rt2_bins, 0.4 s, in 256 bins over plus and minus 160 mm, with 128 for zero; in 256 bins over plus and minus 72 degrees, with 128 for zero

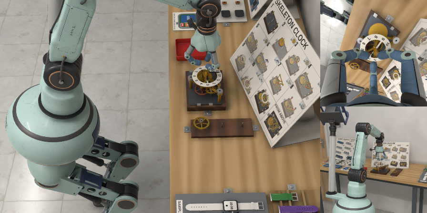R 428 -1 132, -1 1 -100, 100 0 -1, 22, tips 0 -19 132, 16 10 133, -16 9 133. Base. Camera 302 -1231 1315, -2 66 -75, 100 -2 -4

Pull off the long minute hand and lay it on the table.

0 133 125 122 128 128 126 215 128 128 128 128 128 128 128 128 128 128 128 128
